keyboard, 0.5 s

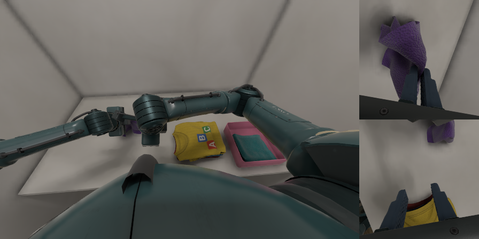R -103 373 246, -20 91 36, -5 -37 93, 38. L -251 433 359, -6 74 67, -6 -67 74, 7. Base. Head -14 50. Camera 1334, 0 77 64, 100 0 0

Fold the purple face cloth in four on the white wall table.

L> d4 f28 s34 i5 x3
